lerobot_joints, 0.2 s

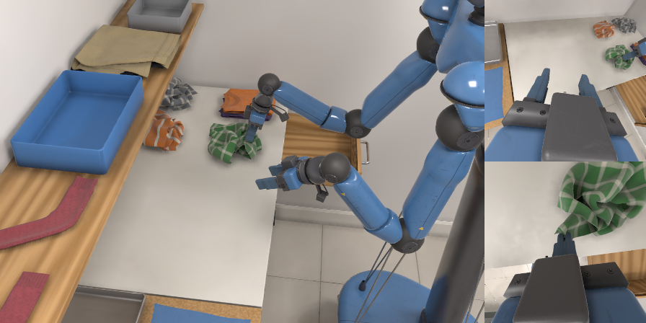R joints 5 25 91 1 -101 -5, 625 -259 887, 26 0 -97, 0 -100 0, 2. L joints 7 4 139 27 -90 -19, 529 170 1064, 76 -37 -53, -43 -90 0, 59. Torso joints 646. Base. Camera 459 1408 2083, 9 -78 -62, -99 -13 2
{"right_j1.pos": 5.1, "right_j2.pos": 25.0, "right_j3.pos": 91.0, "right_j4.pos": 1.5, "right_j5.pos": -100.9, "right_j6.pos": -4.6, "right_grip.pos": 3, "left_j1.pos": 7.3, "left_j2.pos": 3.8, "left_j3.pos": 139.5, "left_j4.pos": 27.4, "left_j5.pos": -90.0, "left_j6.pos": -19.2, "left_grip.pos": 63, "t1.pos": 646.3, "forward.pos": 0.0, "left.pos": 0.0, "turn_left.pos": 0.0}

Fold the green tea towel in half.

{"right_j1.pos": 4.7, "right_j2.pos": 24.5, "right_j3.pos": 96.3, "right_j4.pos": 1.9, "right_j5.pos": -102.2, "right_j6.pos": -4.9, "right_grip.pos": 0, "left_j1.pos": 7.5, "left_j2.pos": 3.2, "left_j3.pos": 139.6, "left_j4.pos": 28.3, "left_j5.pos": -89.9, "left_j6.pos": -20.0, "left_grip.pos": 63, "t1.pos": 646.3, "forward.pos": 0.0, "left.pos": 0.2, "turn_left.pos": 0.0}
